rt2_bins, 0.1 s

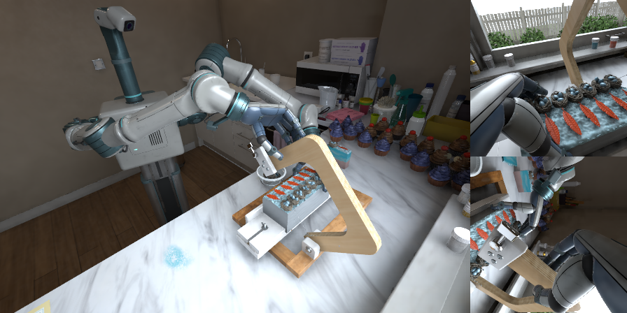R 607 306 1179, 70 21 -69, -27 96 2, 33, tips 15 22 122, 21 70 123, 4 70 123, -13 68 120, -28 72 108. L 570 422 1012, 23 -51 -83, -96 -27 -11, 91, tips 14 8 122, 21 -102 119, 4 -93 123, -13 -110 117, -29 -103 97. Camera 980 40 1453, -79 29 -53, 40 91 -9

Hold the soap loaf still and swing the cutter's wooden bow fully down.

0 129 129 128 128 128 128 184 128 129 128 128 127 128 128 127 128 128 127 128 128 125 128 128 128 128 128 128 128 47 128 128 128 128 128 128 128 128 128 128 128 128 128 128 128
